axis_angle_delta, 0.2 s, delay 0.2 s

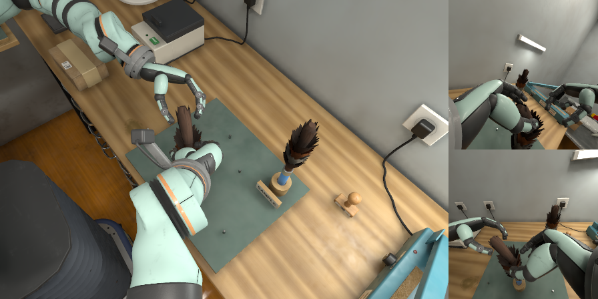R 451 -157 307, -4 72 -69, 97 -14 -20, 19, tips 13 18 105, 13 61 105, 5 37 62. L 483 -92 306, -26 -88 -40, -96 28 2, 37, tips 13 -14 104, 18 -65 105, 3 -65 105. Base. Camera 336 -392 764, 32 38 -87, 82 -57 5

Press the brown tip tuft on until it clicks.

right position: 0.0 0.0 0.0; gripper: 1.8; thumb: 0.0 0.0 0.0; index: 0.0 -0.1 0.0; middle: 0.0 0.0 0.0
left position: 0.5 0.6 -0.8; rotation: -0.91 0.24 -0.33 12.4; gripper: 3.7; thumb: 0.0 0.0 0.0; index: 0.0 0.0 0.0; middle: 0.0 0.0 0.0
base: 0.0 0.0 0.0
